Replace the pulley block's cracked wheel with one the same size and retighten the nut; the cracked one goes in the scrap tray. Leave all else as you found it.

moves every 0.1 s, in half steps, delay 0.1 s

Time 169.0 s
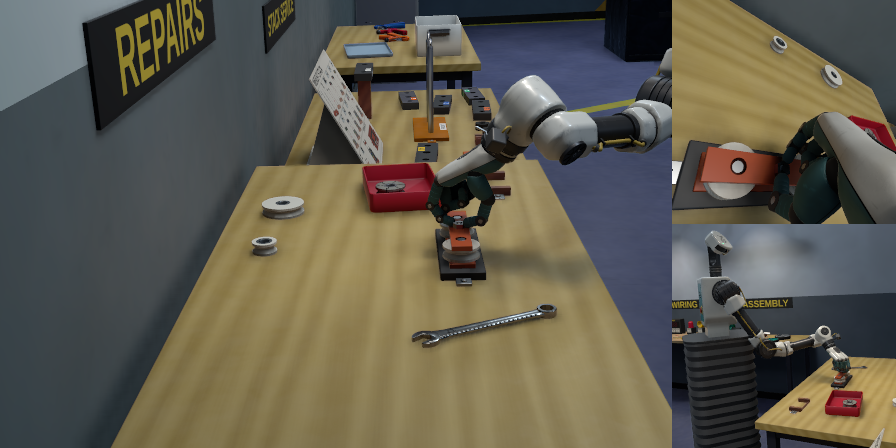C520 R546623588500600501411500546006t517531607i518561608m506545562r490543556l478542551e637585617

R500496500500418500500t500493502m500499506r500498504l500499504
R502496500500402500500t500498500m500500507r500499503l500499503
R502494498498398500500t500501499i500501500m500500506r500499506l501499505
R500494498498398500500m500500506l500500503
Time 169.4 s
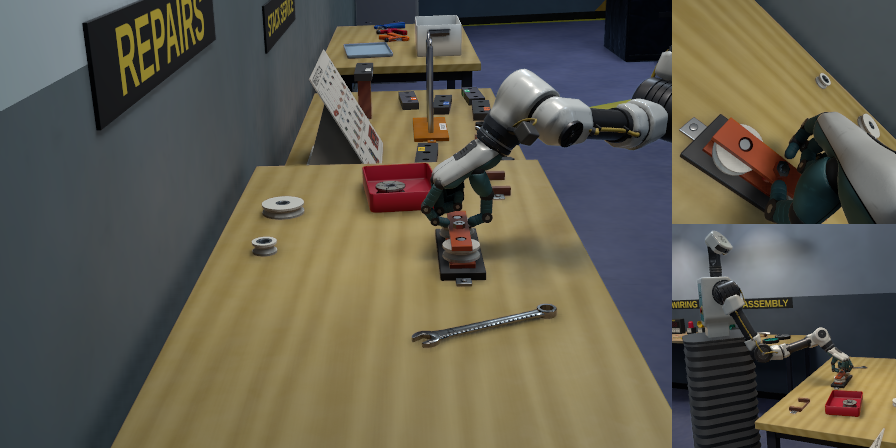C520 R546623588500600501400500490015t517525608i517567608m506545568r490541559l478540554e638589628

R500494496498398500500m500499505r500499505l500500503
R500496496498398500500l500500502
R500496496498398500500r500500502
R500494496498398500500
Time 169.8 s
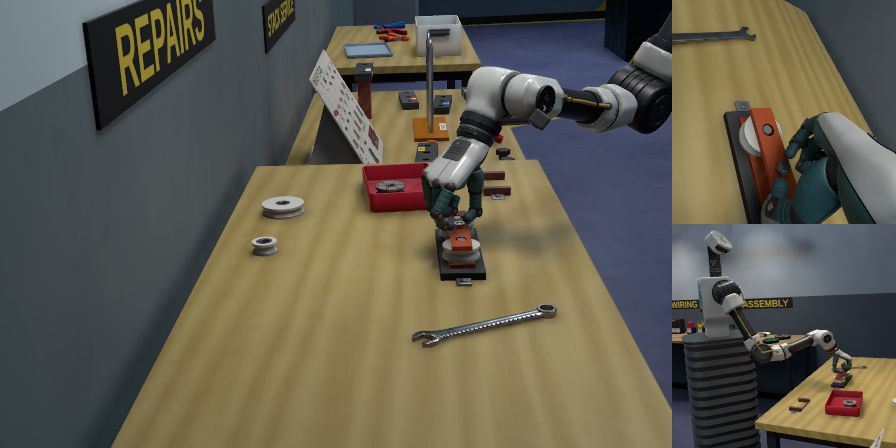C520 R546623588500600501431501427013t517527606i517567608m506544574r490540565l478540558e631587643

R502496496498400498500r500500501l500500501
R502496496498416498500
R502496496498436500500
R504496498498464500500l501499501
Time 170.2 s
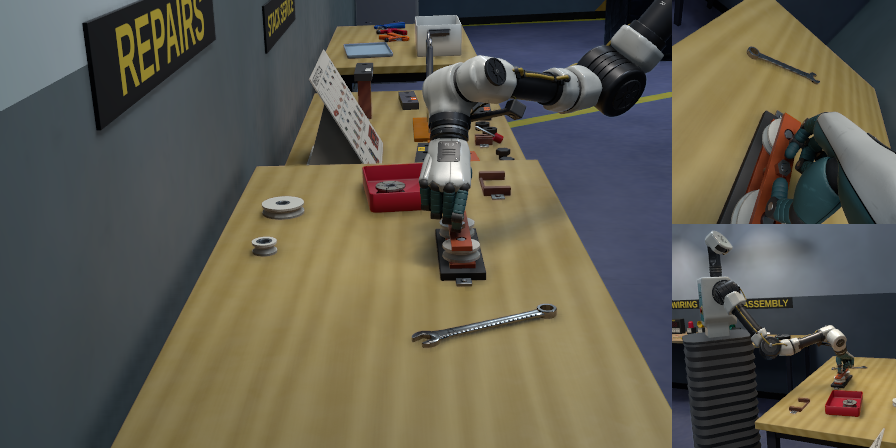C520 R545623587500600501488501401013t517527606i517567608m506544574r490540566l478540559e619579645

hold
hold
hold
hold
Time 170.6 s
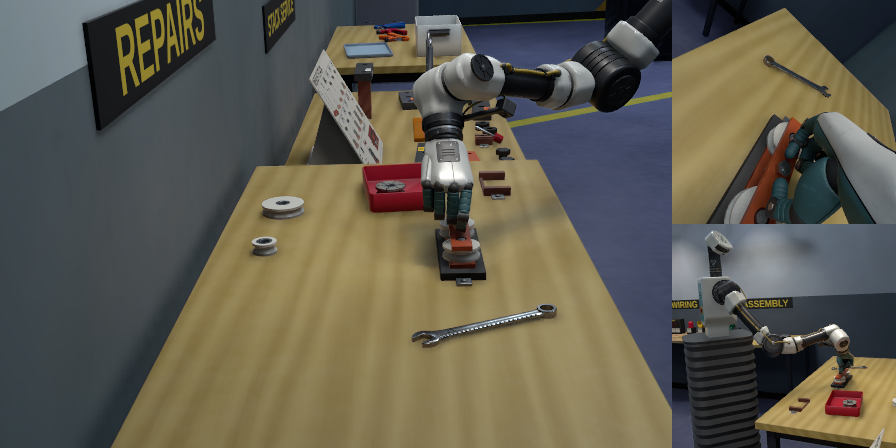C520 R546623587500600500499500400013t517527606i517567608m506544574r490540566l479539560e616576643

Rt500505500i500495500
R502498498
hold
Ri501495500
Rt500500499i501495500
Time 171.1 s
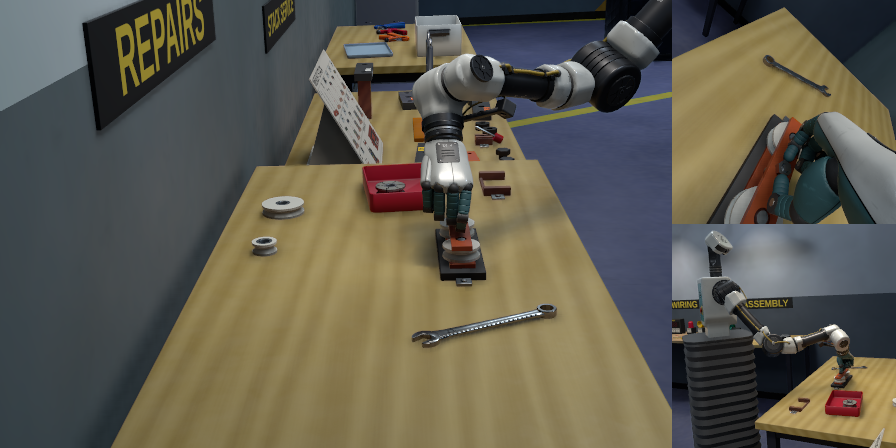C520 R546623587500600500499500400007t517531607i518563608m506544574r490540566l479539560e616576643

Rt500496500i501495500
Rt500500499i500498499
Rt501504498i501496497m500500498r500500498l500500498
Rt501509496i501493495m500500497r500500497
